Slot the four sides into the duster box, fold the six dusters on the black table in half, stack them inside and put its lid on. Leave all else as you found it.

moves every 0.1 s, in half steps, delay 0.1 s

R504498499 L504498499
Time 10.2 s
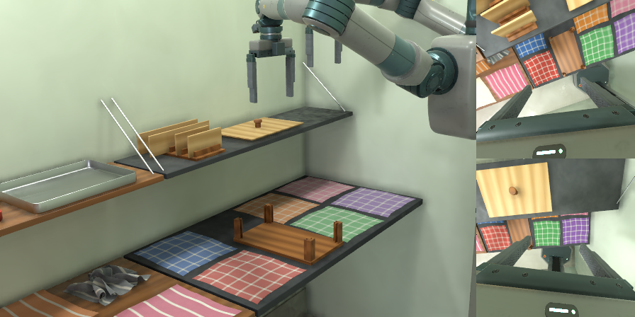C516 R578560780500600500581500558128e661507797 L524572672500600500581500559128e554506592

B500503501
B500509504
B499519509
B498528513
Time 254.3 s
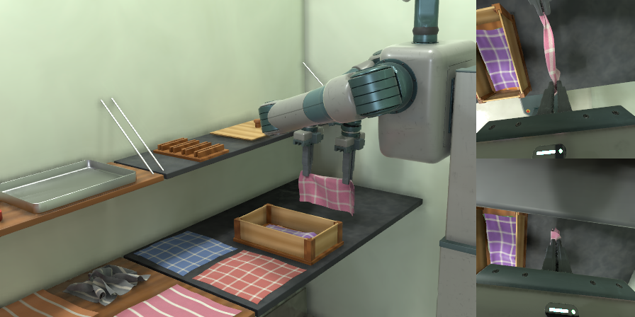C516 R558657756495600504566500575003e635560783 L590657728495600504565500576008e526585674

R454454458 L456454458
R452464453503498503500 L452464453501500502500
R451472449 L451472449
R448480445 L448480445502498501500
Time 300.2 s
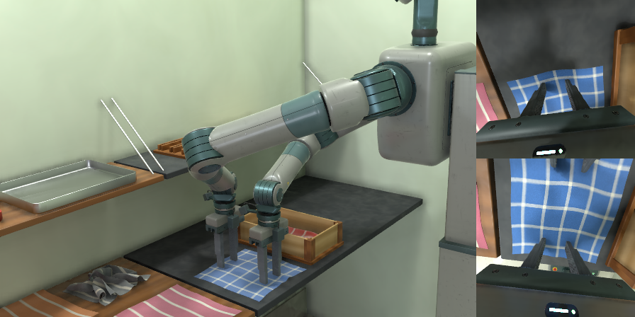C516 R517700635500600500566500576051e564604700 L485701664500600501566499575050e478587592

hold
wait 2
R502500501 L502498499
R502502501 L502502499
R502506501 L502504499
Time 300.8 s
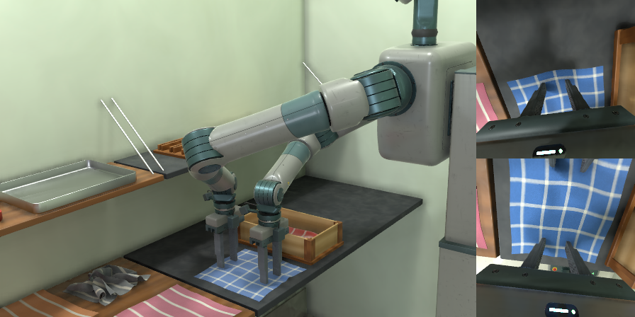C516 R518700635500600500566500576051e564604700 L485701664500600501566499575050e478587592

R502506501 L502508499
R502508499 L502508501
R504508499 L502508499
R504508499 L502508499
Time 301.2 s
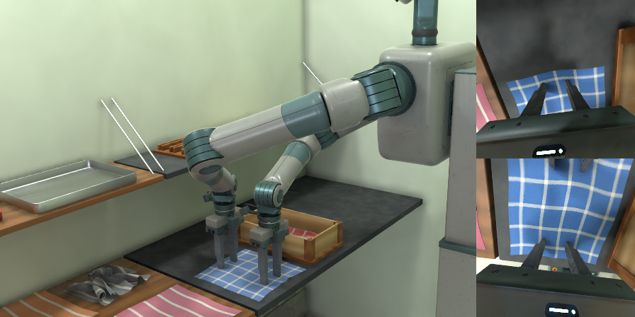C516 R518702635500600500566500576051e565604700 L485702664500600500566500575050e478588592

R502510499500500500497
R502508499500500500496 L502506499
hold
R502506499
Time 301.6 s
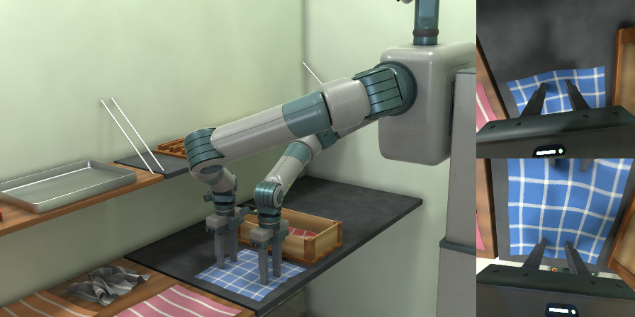C516 R518702635500600500566500576048e564604699 L485702664500600500566500575050e478588592

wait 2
R504506501498500501493 L502504499500500500490
L502504499500500500490
hold
R502504499500500500500
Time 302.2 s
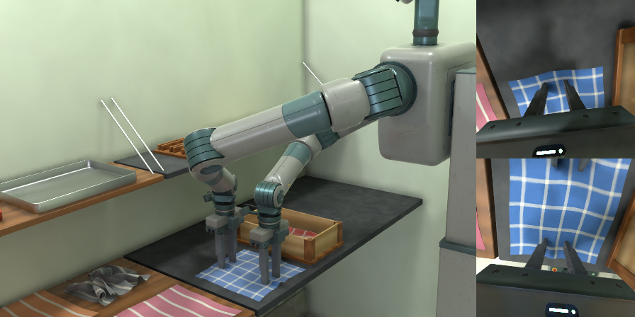C516 R518702635500600500565500576042e565604700 L485702663500600500566500575041e478588592

R502504499500500500490 L504504501500500500492
R502504499500500500490
hold
R502506499
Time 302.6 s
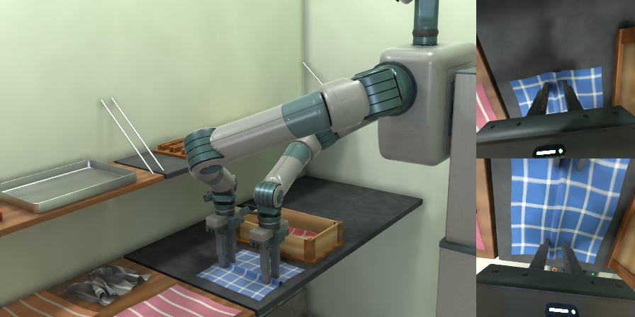C516 R518702635500600500565500576033e564604699 L485702664500600500566500575034e478588592

R502506499500500500493 L502506499500500500490
L502506499500500500490
R502504501
L502504499
R504506501498500501490 L502504499500500500493
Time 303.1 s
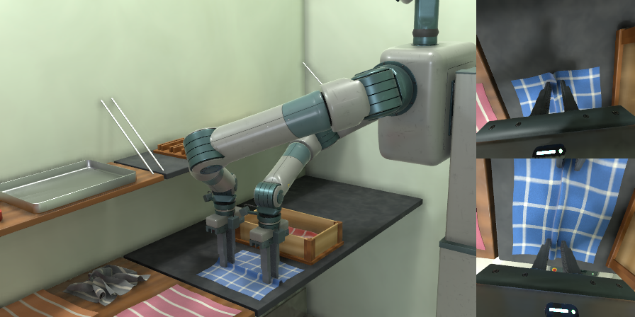C516 R518702635500600500565500576026e564604699 L485702664500600500566500575024e478588593

R504506501498500501490
L502506499
R502504501500500500500
R502504501500500500492 L502506499500500500491
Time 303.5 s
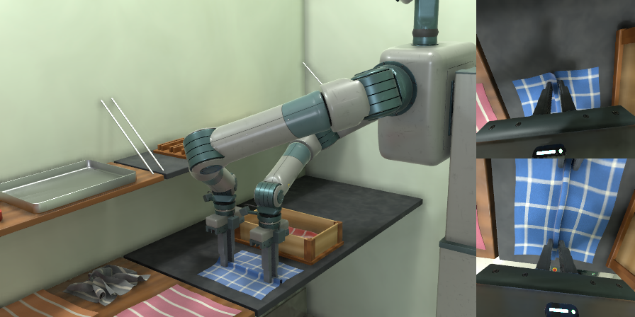C516 R518702635499600500565501576017e565604700 L485702664500600500566500575018e479588593

R502506501
R502506499 L504504499
hold
R502506499500500500495 L504506499500500500494
R502504499500500500495 L504506499500500500494
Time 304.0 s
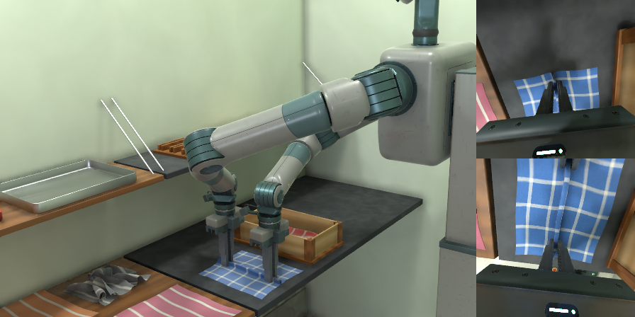C516 R518702635500600500565500576010e565604700 L485702664500600500566500576009e479588593

R502504499500500500495 L501506498500500500495
R502506499500500500495 L502506499500500500495
R502506499500500500495 L501506498500500500495
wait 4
R502498499 L502498499
R502492501 L502490499
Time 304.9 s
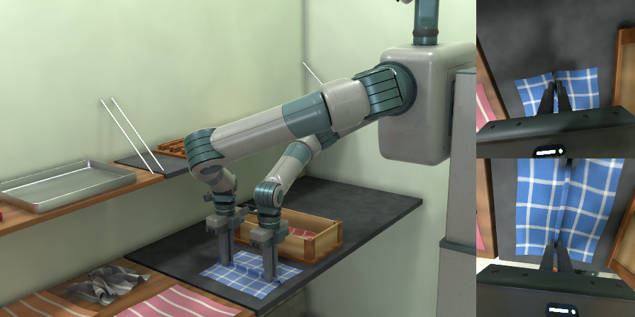C516 R518702635500600500565500576009e564604699 L485702664500600500565500576009e479588592

R502484501 L502484499
R504478501 L502476499
R504474499 L504474499
R504472499 L504472499
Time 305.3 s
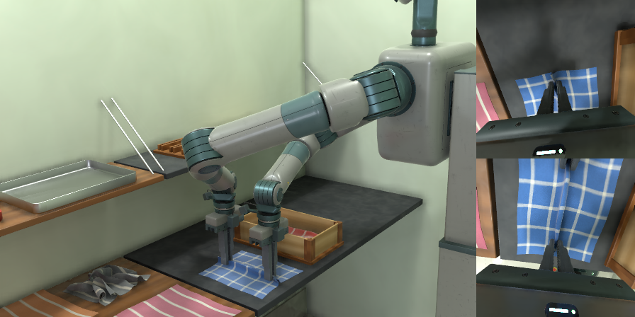C516 R518699635500600500565500576009e564603701 L485699664500600500565500576009e478587591

R502468499 L504468501
R502460499 L502460501
R502448501501500502500 L501446502502500501500
R502434501 L501434502
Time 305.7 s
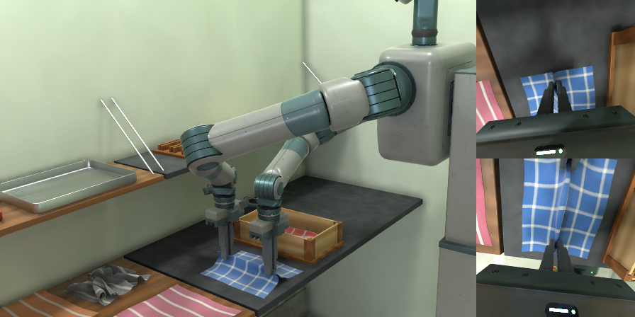C516 R517694635499600500565500576009e563600702 L485694664500600500566500576009e477584590

R504426501 L502426499e489460482
R502424501502500501500 L502426501502500501500e490458484
R502444501 L502444499
R502466501 L502466499
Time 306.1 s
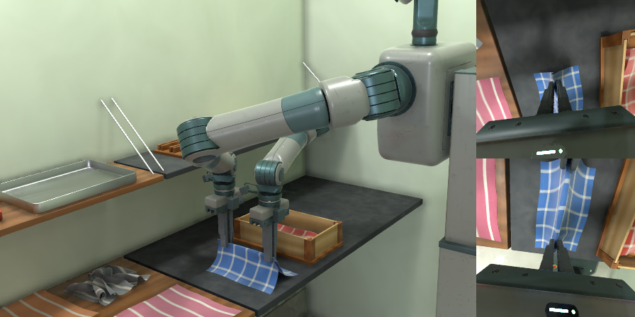C516 R517683635498600501565500576009e561593705 L485683664499600502566499576009e476578587

hold
hold
hold
hold
R503476503501500502500 L503474503
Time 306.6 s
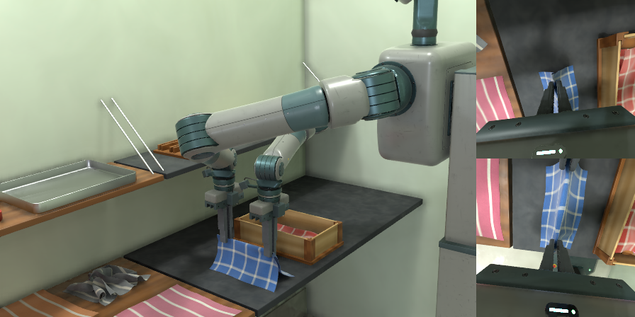C516 R518681635499600501565500576009e561592705 L485681664499600502565499576009e475577587

R504452507 L504452507501500502500
R505432513 L505432513
R510426516502500501500 L508426516501500504500
R512426522 L510426522
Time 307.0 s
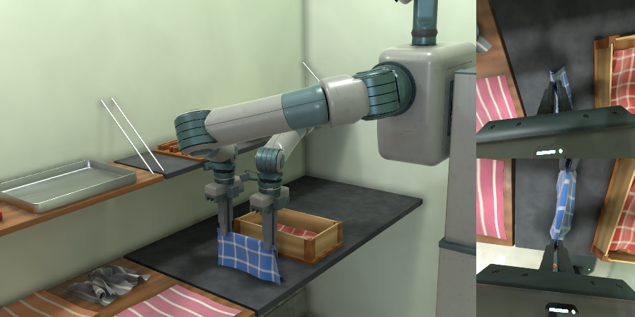C516 R518673637497600502565501576009e560587709 L485673665498600502565500576009e475573586

R515428525503500503500 L513426526503500503500e495462512
R514428531 L514428529
R517430535 L517428533503500503500
R518430539502500501500 L518430537
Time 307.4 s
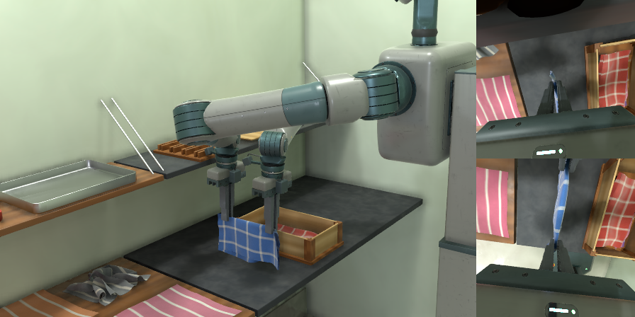C516 R520662641496600503565501576009e560580714 L487662669496600504565500576009e474567588

R521434540502498501500 L520434538
R523440541502498501500 L523438541502500501500
R526448545502500501500 L526446543503500503500
R533458547502500501500 L531456548
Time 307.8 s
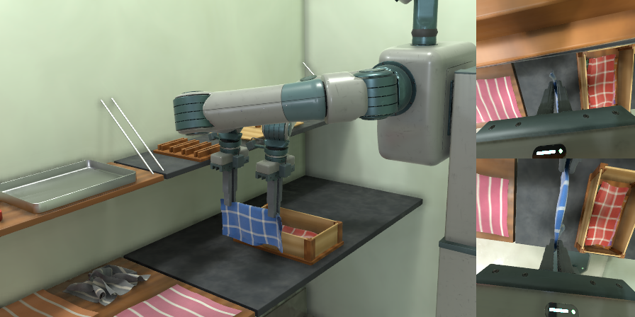C516 R522653648494600504565501576009e561574721 L490653676495600505565500576009e474563593

R537464552502500501500e524484554 L534464551e504482553
R541474555502500501500 L539474554
R544482559 L544482557502498501500
R547490560502500501500 L547488560
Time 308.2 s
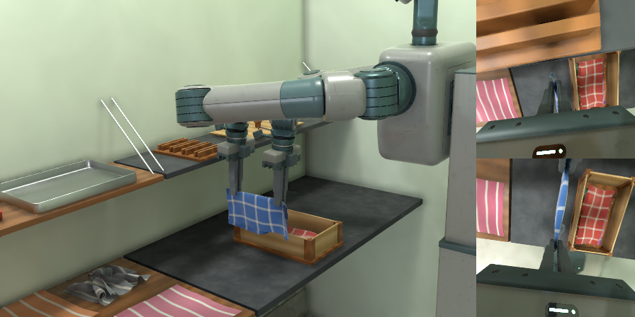C516 R528648656493600505565501576009e565571730 L495648684494600505565500576009e474561601

R549494561 L549492561
R551496561 L549494561501500502500
R552496563 L549494561
R549496560502500499500 L549494560503500503500e518498568
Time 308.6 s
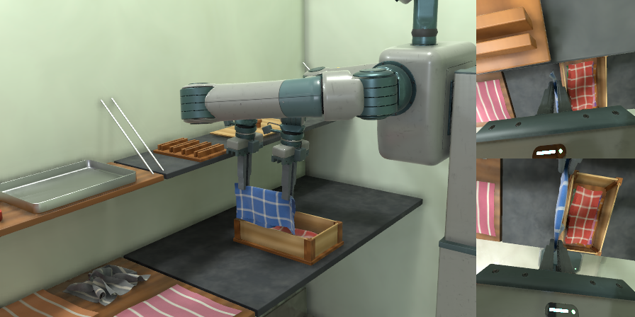C516 R535647666493600505565501576009e571570740 L502647693493600506565500576009e477561612

R543496555 L545496554e518500561
R536496544502500501500 L536496544
R527496532 L527496532
R518498520
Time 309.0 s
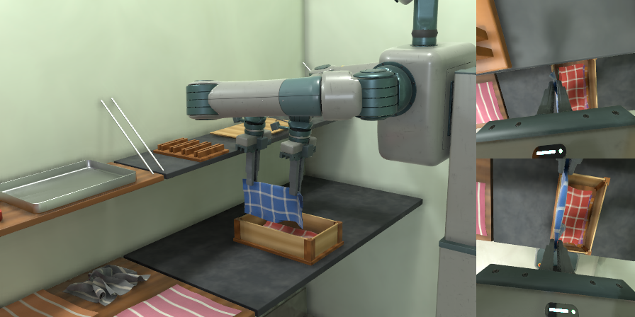C516 R541647673492599506565501576009e577569747 L508647701492599507565500576009e479561621

hold
L505498503
R504498499
hold
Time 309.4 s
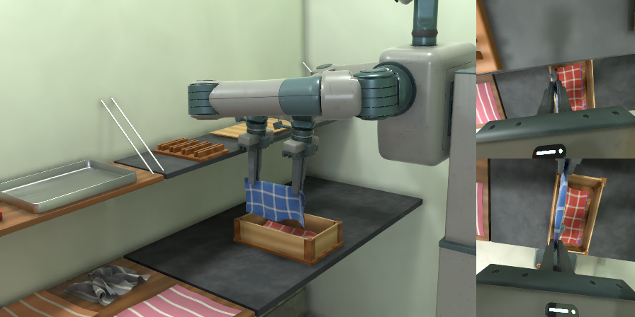C516 R542647675492599506565500576009e578569748 L508647702492599507565500576009e479561622

hold
hold
hold
hold
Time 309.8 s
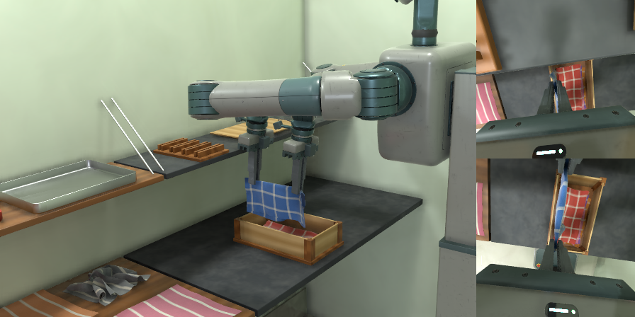C516 R542647675492599506565500576009e578569748 L508647702492599507565500576009e479561622

hold
hold
hold
hold
